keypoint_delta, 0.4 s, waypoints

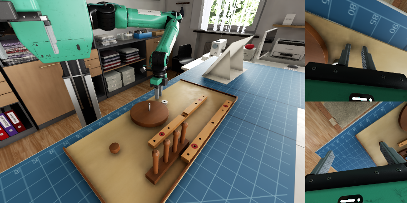R -338 97 402, 0 100 0, 91 0 41, 110. L 31 413 690, -1 100 1, 50 -1 87, 26. Base. Camera 440, 0 55 84, 100 0 0

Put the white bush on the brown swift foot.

R500500500 L502477497509499524490500475 B500500500
